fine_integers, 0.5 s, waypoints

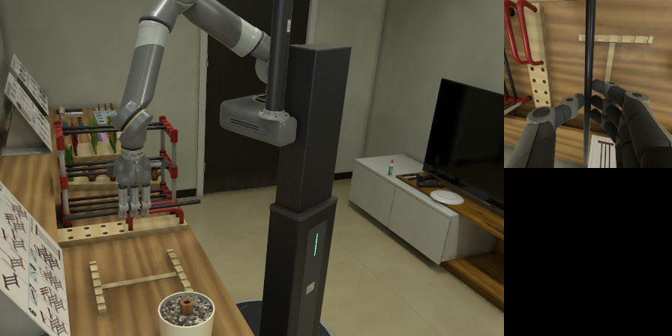R 160 500 224, 16 -7 -98, -89 43 -17, 8, tips 0 -17 176, 30 14 178, 0 14 178, -30 15 178. Base. Camera -872 1225 846, 59 -72 -36, -75 -65 6
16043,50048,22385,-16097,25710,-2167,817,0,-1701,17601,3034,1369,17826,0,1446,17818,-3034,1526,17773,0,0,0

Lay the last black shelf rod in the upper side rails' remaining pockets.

31205,42059,31292,-16102,25734,-2293,0,0,-747,17223,3034,790,17621,0,940,17663,-3034,1097,17635,-2,1,1
